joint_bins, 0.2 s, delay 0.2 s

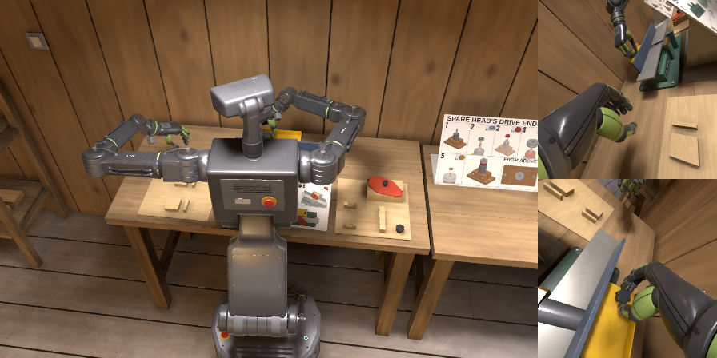R joints 83 26 -88 86 95 -56 -22, 502 -1 146, -1 -6 -100, 21 98 -6, 25, tips 14 25 124, 24 65 126, 7 65 125, -9 40 58, -21 39 53. L joints 72 91 -85 104 137 -48 -71, 402 351 168, 13 -23 -97, -48 84 -26, 24, tips 15 -27 124, 21 -66 126, 5 -66 125, -13 -67 121, -27 -68 110. Torso joints 467. Base. Camera -1079 -141 1501, 69 6 -72, 5 -100 -3

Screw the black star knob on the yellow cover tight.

131 124 123 145 76 110 229 27 128 128 128 128 128 128 128 128 128 128 129 127 128 128 128 128 128 128 128 128 128 128 65 128 128 128 128 128 128 128 128 128 128 128 128 128 128 128 128 128 128 128
